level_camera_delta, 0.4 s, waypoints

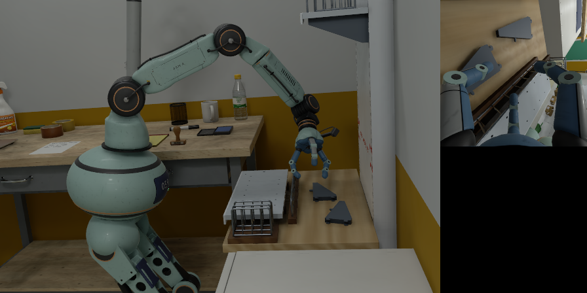R 246 485 1637, -6 67 -74, -83 -44 -33, 79, tips 0 -48 147, 41 24 147, -41 24 147. Base. Camera 1337, -2 23 97, 100 9 0

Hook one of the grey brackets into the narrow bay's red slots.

R528541511487521492501i500500500m500500500 B500500500
